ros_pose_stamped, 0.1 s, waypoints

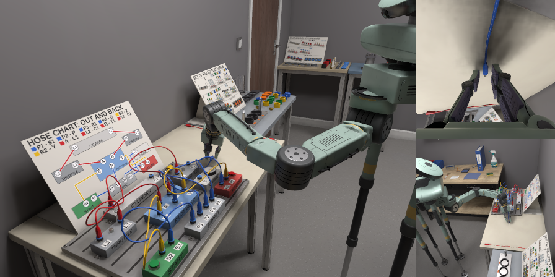R 731 -205 33, 5 -46 -88, 96 -22 17, 24. Base. Camera 743 890 579, 0 -92 -40, -100 1 -3
pose: {position: {x: 0.7308, y: -0.2051, z: 0.0327}, orientation: {x: 0.772, y: 0.589, z: -0.124, w: 0.205}}
gripper: {position: 0.0240}
base: {forward: 0.0000, left: 0.0000, turn_left: 0.000}

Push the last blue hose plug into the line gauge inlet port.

pose: {position: {x: 0.7308, y: -0.2051, z: 0.0227}, orientation: {x: 0.775, y: 0.585, z: -0.125, w: 0.205}}
base: {forward: 0.0004, left: 0.0003, turn_left: 0.000}
